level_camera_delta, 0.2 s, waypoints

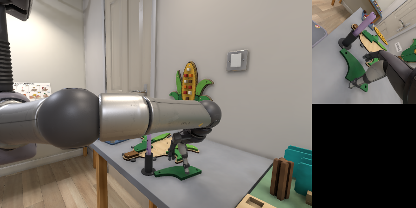R 77 249 470, 0 100 0, -40 0 91, 78, tips 12 -6 105, 20 84 105, 5 85 105, -8 34 55. Base. Camera 286, 0 13 99, 100 -2 0

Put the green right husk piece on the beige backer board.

R500516499500500500499t500501500i500500500m500500500r500500500 B500500500
